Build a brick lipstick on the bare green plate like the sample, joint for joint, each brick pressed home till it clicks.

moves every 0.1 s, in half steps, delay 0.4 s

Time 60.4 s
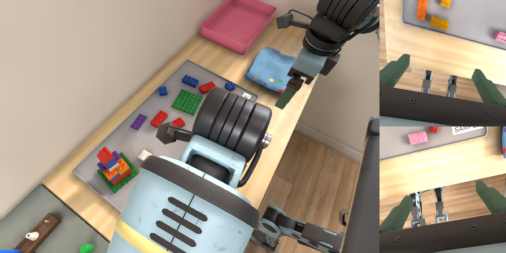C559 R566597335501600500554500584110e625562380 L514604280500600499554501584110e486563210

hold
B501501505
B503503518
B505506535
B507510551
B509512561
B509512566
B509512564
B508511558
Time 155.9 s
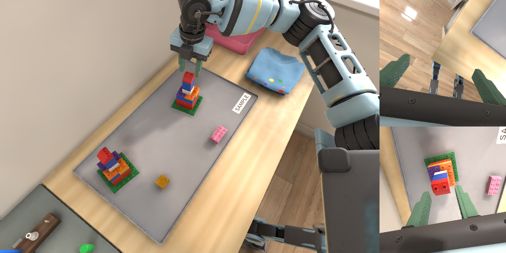C559 R506620372500600500592500461042e581579380 L495604224501600499522501597110e496566149

R550504460
R536504472
R518504486
R507502495
hold
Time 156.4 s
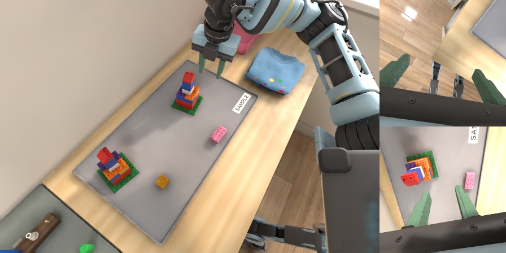C559 R521611360500600501592500461042e591580382 L495604224501600499522501597110e496566149

hold
hold
hold
hold
hold
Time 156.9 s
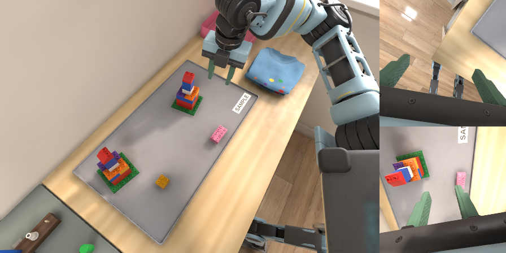C559 R526612356500600501592500461042e594581382 L495604224501600499522501597110e496566149

hold
hold
hold
hold
hold
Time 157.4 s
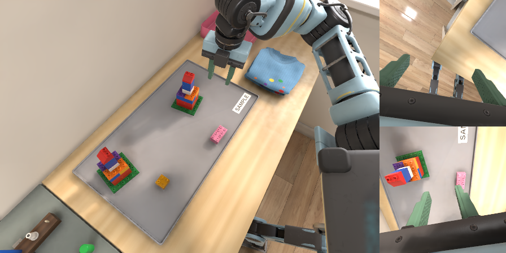C559 R526612356500600500592500461042e594581382 L495604224501600499522501597110e496566149

done
